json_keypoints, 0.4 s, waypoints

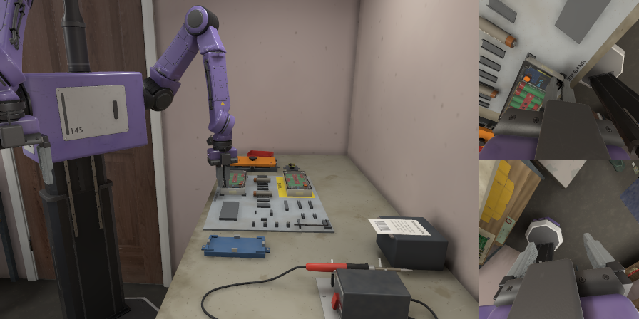R 415 -280 229, 0 0 -100, 0 -100 0, 94. L 324 328 49, 0 0 -100, -44 -90 0, 12. Base. Camera 1125 -410 439, -67 69 -27, 72 70 -1
{"right": {"points": [415.2, -280.1, 349.0, 415.2, -223.2, 228.9, 415.2, -337.2, 229.0]}, "left": {"points": [323.5, 327.6, 168.9, 316.6, 313.7, 48.8, 330.8, 342.5, 48.9]}, "base": [0.0, 0.0, 0.000]}

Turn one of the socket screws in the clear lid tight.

{"right": {"points": [415.0, -280.3, 349.1, 415.1, -223.3, 229.0, 415.1, -337.3, 229.1]}, "left": {"points": [324.1, 327.3, 169.4, 332.0, 314.1, 49.4, 315.4, 341.6, 49.5]}, "base": [0.0, 0.0, -0.001]}
